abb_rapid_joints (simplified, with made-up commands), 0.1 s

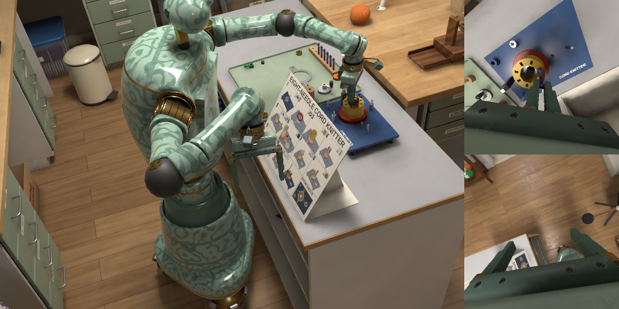R joints 156 77 -125 137 -146 147 -113, 345 -399 283, 10 -40 -91, -96 -26 1, 110. L joints 97 20 -85 64 123 -112 62, 611 137 148, 0 -1 -100, -33 -95 1, 11. Torso joints 282. Base. Camera 512 -1316 1241, -18 71 -68, 98 13 -12
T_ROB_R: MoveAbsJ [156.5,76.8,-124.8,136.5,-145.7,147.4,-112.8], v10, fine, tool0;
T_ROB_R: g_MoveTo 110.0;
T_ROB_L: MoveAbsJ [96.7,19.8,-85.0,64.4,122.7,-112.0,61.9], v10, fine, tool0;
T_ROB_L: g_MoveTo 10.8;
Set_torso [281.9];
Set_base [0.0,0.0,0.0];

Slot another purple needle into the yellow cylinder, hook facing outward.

T_ROB_L: MoveAbsJ [96.2,19.8,-85.0,64.5,122.0,-111.4,61.7], v40, fine, tool0;
T_ROB_L: g_MoveTo 6.1;
Set_base [0.1,0.0,0.0];
